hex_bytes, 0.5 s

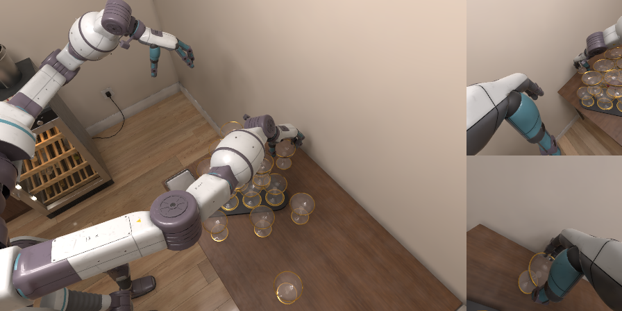R 99 1024 747, 1 100 -2, 88 0 48, 79, tips 22 8 153, 30 108 155, 6 107 155. L -306 717 926, 0 100 0, -96 0 -29, 119, tips 21 13 152, 30 -130 154, 6 -130 154. Camera 1123, -9 81 58, 99 11 0

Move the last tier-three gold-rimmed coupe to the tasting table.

7FC80175E8008008003687FF75B7FF8028908007FF889801800800800800800800000800800800800800800800800800
